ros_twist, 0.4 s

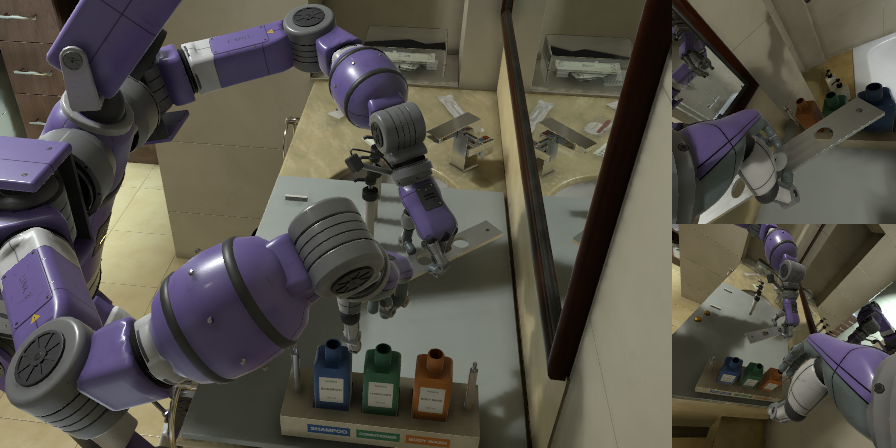R 520 -275 346, 0 0 -100, 34 94 0, 50, tips 15 14 124, 23 79 125, 7 79 126, -10 40 66. L 580 2 209, 0 1 -100, -64 77 0, 23, tips 17 -20 107, 17 -72 107, 6 -45 63, -10 -42 56. Base. Camera 570 -843 921, -12 79 -60, 99 15 0

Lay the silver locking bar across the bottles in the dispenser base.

right_twist: {linear: {x: 0.000, y: 0.000, z: 0.000}, angular: {x: 0.00, y: 0.00, z: 0.00}}
right_gripper: {position: 0.050}
right_thumb: {thumb_x: 0.000, thumb_y: 0.000, thumb_z: 0.000}
right_index: {index_x: 0.000, index_y: 0.000, index_z: 0.000}
right_middle: {middle_x: 0.000, middle_y: 0.000, middle_z: 0.000}
right_ring: {ring_x: 0.000, ring_y: 0.000, ring_z: 0.000}
left_twist: {linear: {x: -0.053, y: -0.167, z: -0.001}, angular: {x: -0.01, y: 0.00, z: -0.70}}
left_gripper: {position: 0.008}
left_thumb: {thumb_x: 0.000, thumb_y: 0.000, thumb_z: 0.000}
left_index: {index_x: 0.000, index_y: 0.000, index_z: 0.000}
left_middle: {middle_x: 0.000, middle_y: 0.000, middle_z: 0.000}
left_ring: {ring_x: 0.000, ring_y: 0.000, ring_z: 0.000}
cmd_vel: {linear: {x: 0.000, y: 0.000}, angular: {z: 0.000}}
